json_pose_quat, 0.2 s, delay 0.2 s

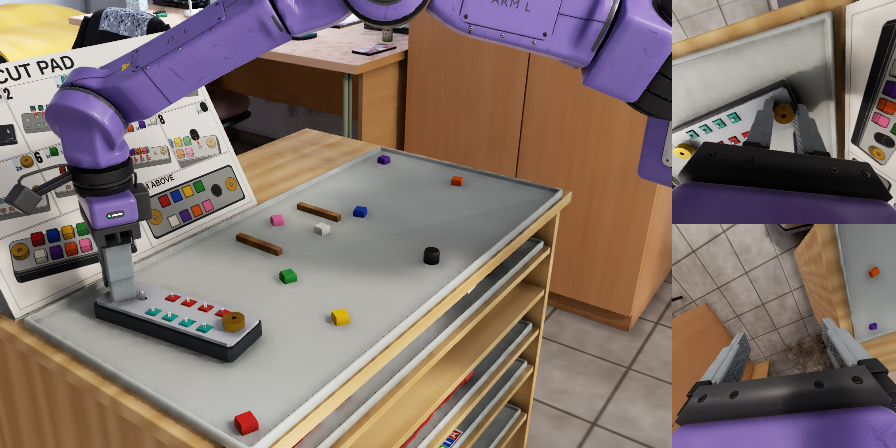R 501 -159 228, 0 0 -100, 0 100 0, 94. L 472 678 45, 0 0 -100, 98 -20 0, 28. Base. Camera -256 939 469, 70 -57 -43, -63 -77 -1
{"right": {"position": [0.501, -0.159, 0.228], "rotation": [0.001, 0.000, -1.000, 0.000], "gripper": 0.094}, "left": {"position": [0.472, 0.678, 0.045], "rotation": [0.000, -0.773, -0.634, 0.000], "gripper": 0.028}, "base": [0.000, 0.000, 0.000]}

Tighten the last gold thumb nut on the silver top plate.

{"right": {"position": [0.500, -0.160, 0.228]}, "left": {"position": [0.471, 0.677, 0.046], "rotation": [0.000, -0.638, -0.770, -0.001]}}
